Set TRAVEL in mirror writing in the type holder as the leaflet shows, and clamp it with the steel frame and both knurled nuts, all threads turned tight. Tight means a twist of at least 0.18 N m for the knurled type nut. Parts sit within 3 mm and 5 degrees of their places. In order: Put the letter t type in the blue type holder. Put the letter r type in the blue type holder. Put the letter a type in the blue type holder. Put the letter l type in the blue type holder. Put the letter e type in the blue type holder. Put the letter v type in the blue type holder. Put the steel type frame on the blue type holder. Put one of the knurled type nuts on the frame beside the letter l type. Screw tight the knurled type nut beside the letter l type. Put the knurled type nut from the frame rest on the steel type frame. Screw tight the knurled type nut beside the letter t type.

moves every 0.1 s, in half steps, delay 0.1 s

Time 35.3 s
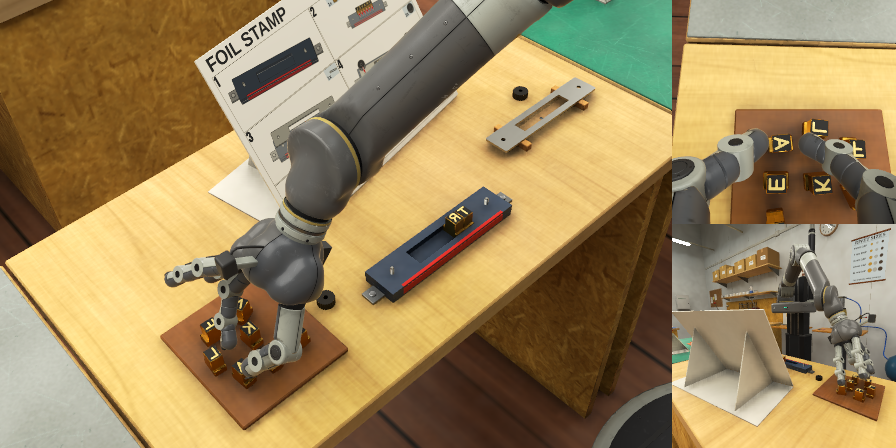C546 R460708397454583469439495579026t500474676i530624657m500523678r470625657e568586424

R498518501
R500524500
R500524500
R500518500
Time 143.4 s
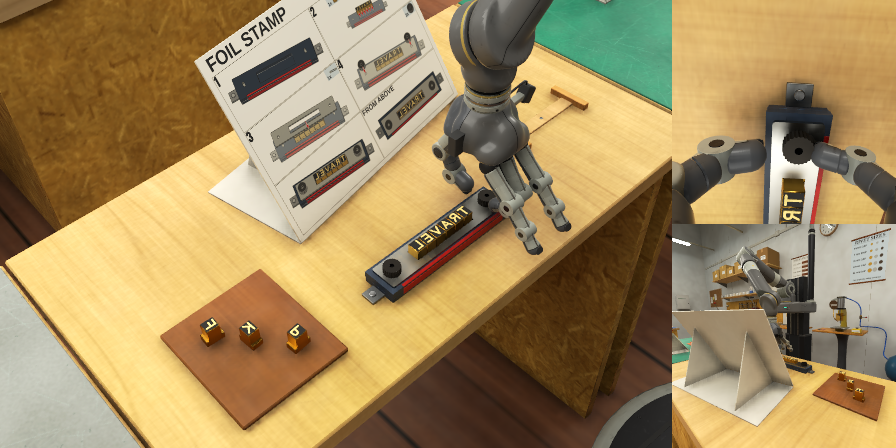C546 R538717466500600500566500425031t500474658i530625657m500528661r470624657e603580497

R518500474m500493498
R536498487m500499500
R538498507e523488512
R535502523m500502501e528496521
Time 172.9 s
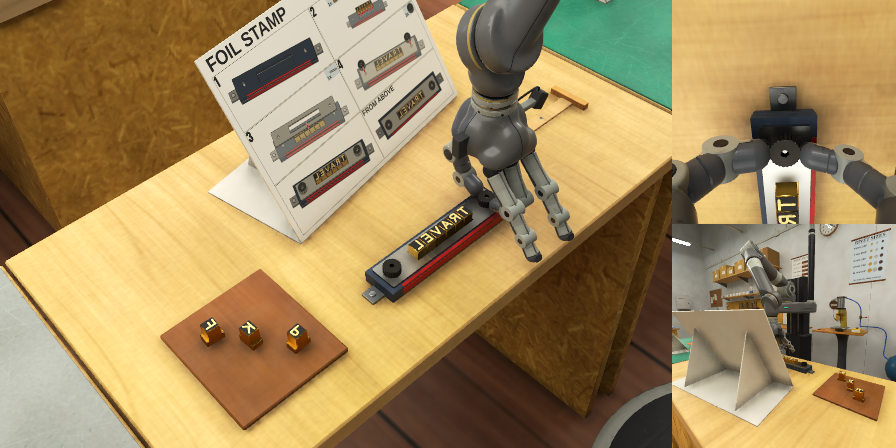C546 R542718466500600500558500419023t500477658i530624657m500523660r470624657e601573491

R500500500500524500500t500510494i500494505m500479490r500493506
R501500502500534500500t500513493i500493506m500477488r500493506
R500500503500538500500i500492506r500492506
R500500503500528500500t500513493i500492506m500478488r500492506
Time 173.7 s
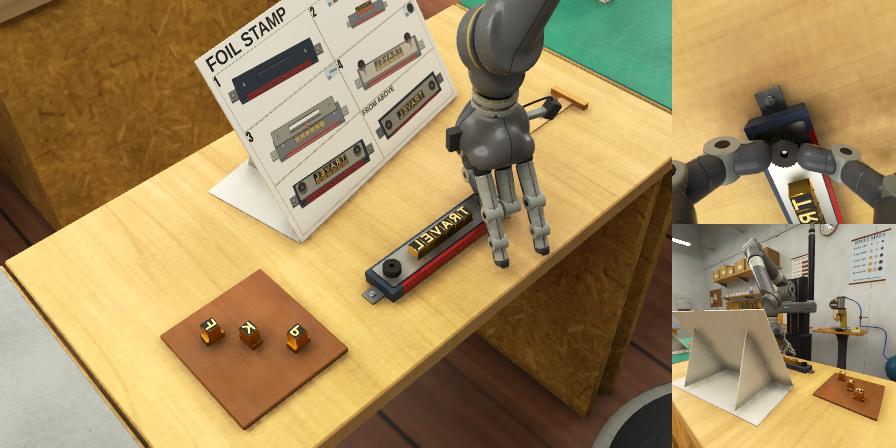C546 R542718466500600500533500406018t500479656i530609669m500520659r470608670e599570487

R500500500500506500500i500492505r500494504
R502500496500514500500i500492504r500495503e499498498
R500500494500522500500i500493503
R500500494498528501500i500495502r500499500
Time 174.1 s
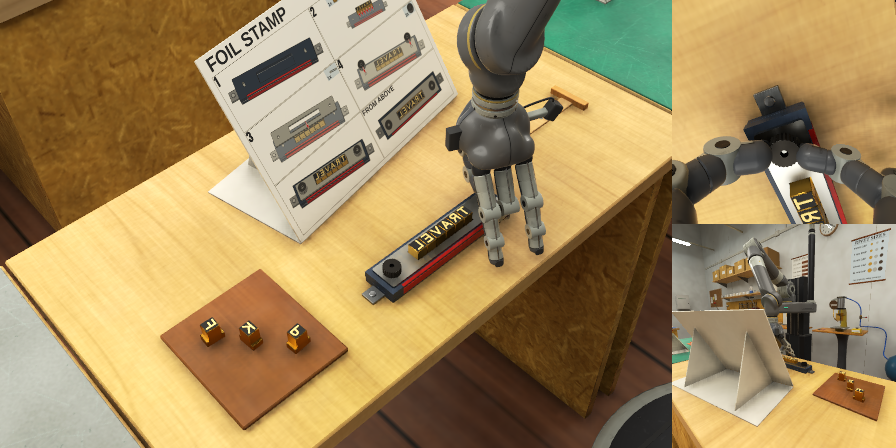C546 R542718466500600500526500404018t500478657i530599674m500520659r470601674e598570486

R502502496500532500500
R502502496499530498500i500498501r500499500
R505502496499522498500r500497501
R505502496500516500500
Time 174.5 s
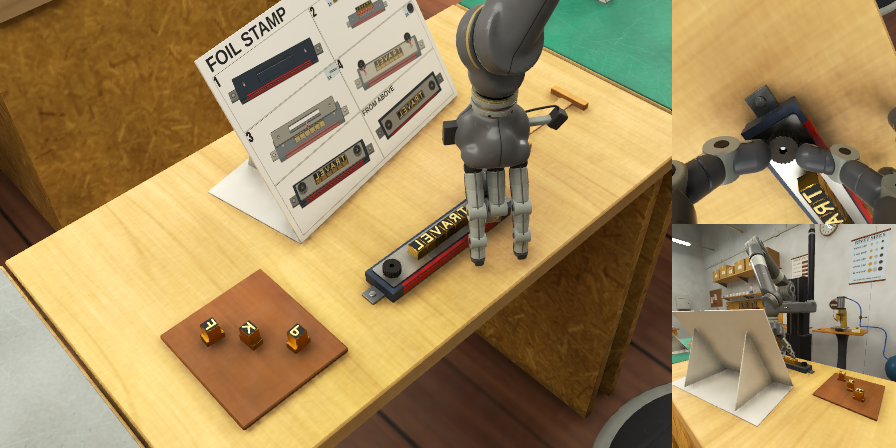C546 R542717466500600500505500400018t500478658i530596676m500519659r470600674e597568483

Rt500514492r500496501
hold
R506504495499502498500
hold
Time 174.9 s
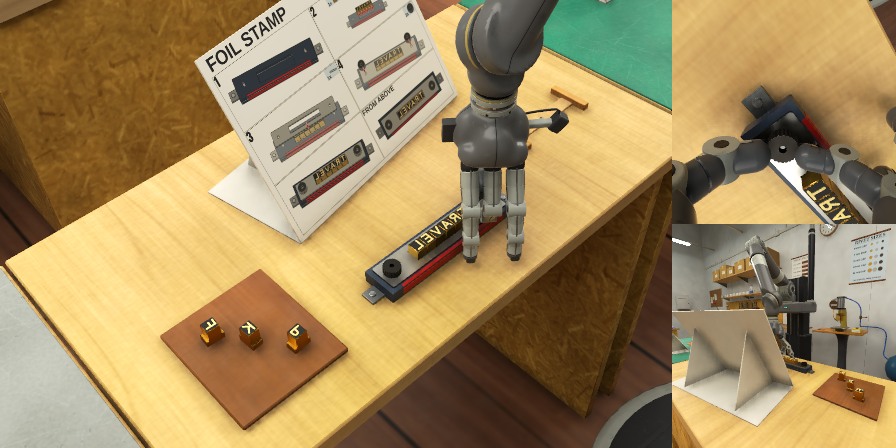C546 R542717466500600500501500400018t500477658i530595676m500519659r470595676e597568483

hold
R506502495t500509495m500486493
Rt500502499m500496499
R506500495t500499500m500501500
R506498495t500498500m500503500
R506492498t500497500m500504500
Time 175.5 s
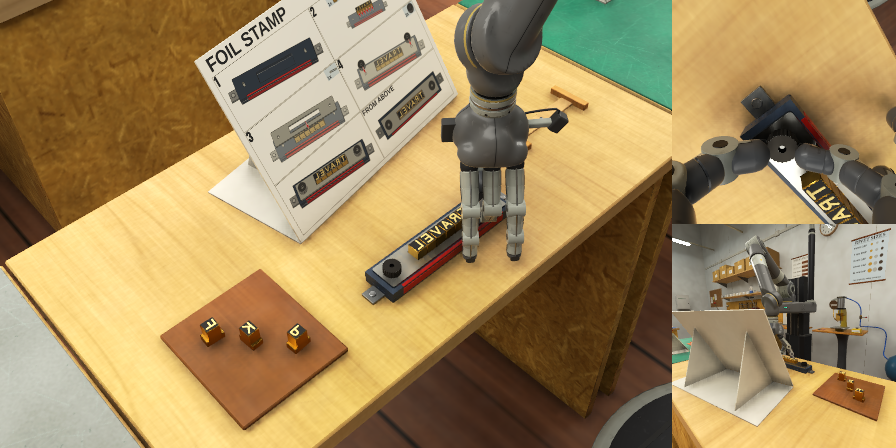C546 R542717466500600500500500400021t500476658i530595676m500519659r470595676e597568483

R505486496t500495500i500504498m500506500r500504498
R503474497499496498500t500486500i500515492m500513501r500516491
R503464497499492496500t500485507i500520489m500518510r500520489
R509458498499484490500t500487508i500519488r500516490
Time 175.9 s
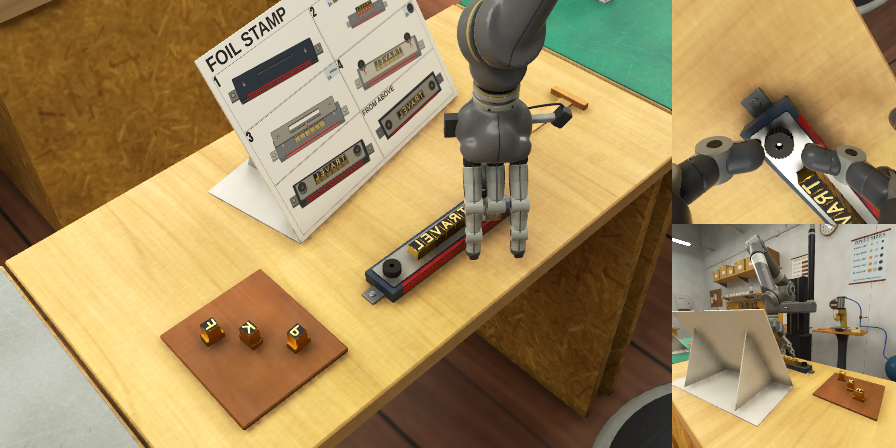C546 R543713465501600500502500400038t500468658i530604672m500529660r470604671e600565483

R512456495500474484500t500493507i500515489r500515490
R513458494502466480500i500510492
R516462494502462477500t500499502r500508494
R519464492503460476500t500498502i500503497
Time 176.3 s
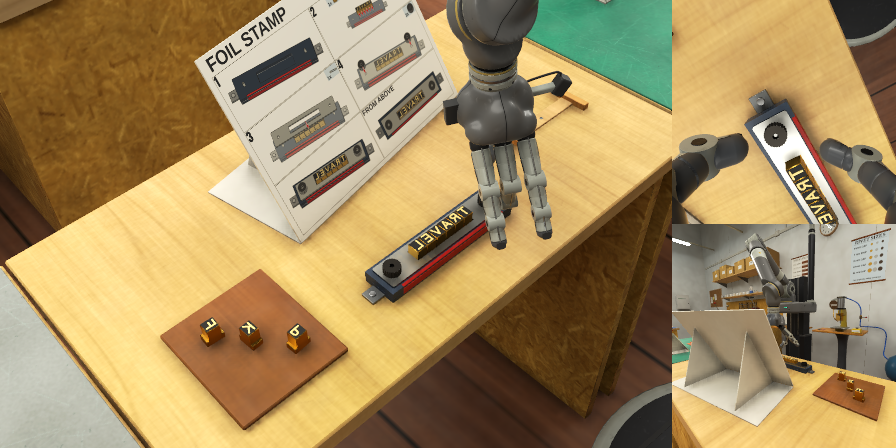C546 R546703464513599502523499403060t500458667i530622659m500541669r470623659e602563483

R518464490506460476500t500500499i500502498
R519464489509460477500t500501499r500501499e482498476
R518466487510460478500t500501499
R516468491512464480500
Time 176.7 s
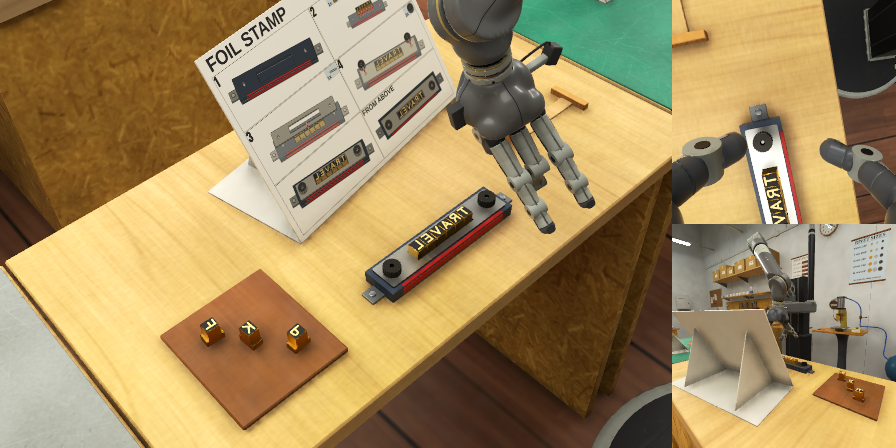C546 R550695462527595512552497414060t500457667i530624657m500541669r470624658e599561478

R515472493511468482500
R512482492508478488500r500502498
R507490496505488493500
R504494499502494496500
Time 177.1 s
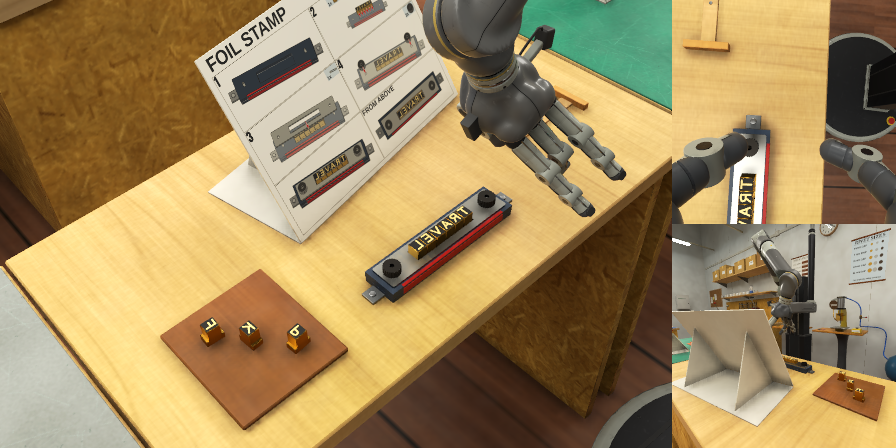C546 R553690461533591525568496427060t500458667i530624657m500541669r470623658e597560473

hold
hold
hold
hold
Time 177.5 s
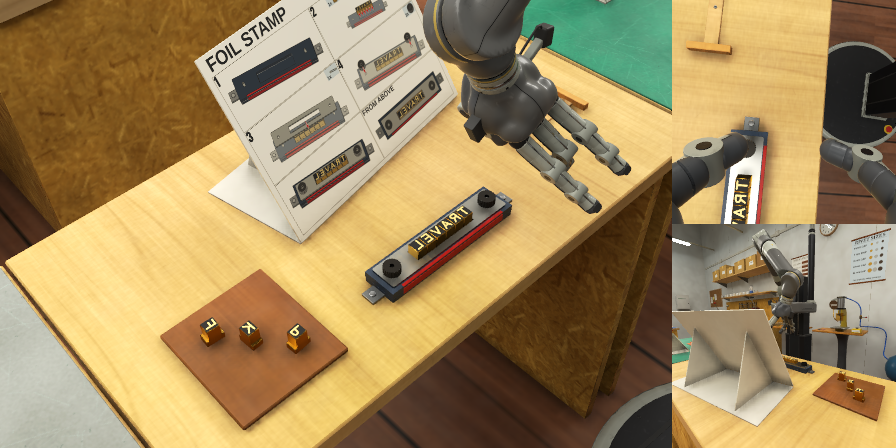C546 R553689461534591526569495428060t500457667i530624657m500541669r470623659e596560473

hold
hold
hold
hold
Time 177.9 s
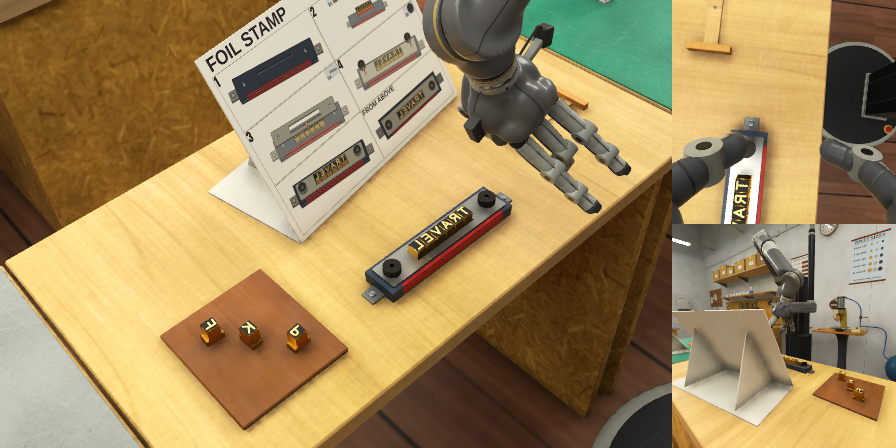C546 R553689461534591526569495428060t500457667i530624657m500541669r470623659e596560473

hold
hold
hold
hold
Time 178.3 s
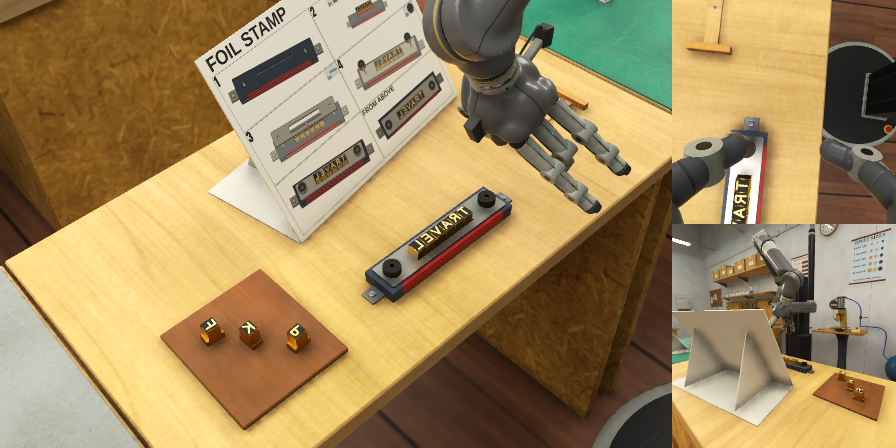C546 R553689461534591526569495428060t500457667i530624657m500541669r470623659e596560473

done
